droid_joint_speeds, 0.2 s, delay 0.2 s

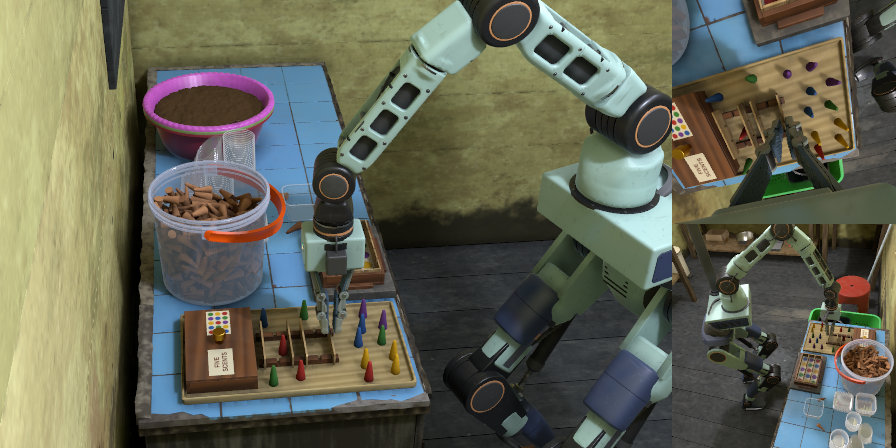R joints 2 47 -16 103 22 33 -100, 505 -120 66, -1 0 -100, -93 37 1, 8. Torso joints 264. Base. Camera 1174 1014 1109, -43 -72 -54, -87 49 3

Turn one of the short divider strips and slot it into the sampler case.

[0.04, 0.10, 0.05, -0.03, 0.02, -0.08, -0.02, 0.93, 0.000, 0.000, 0.000, 0.00]
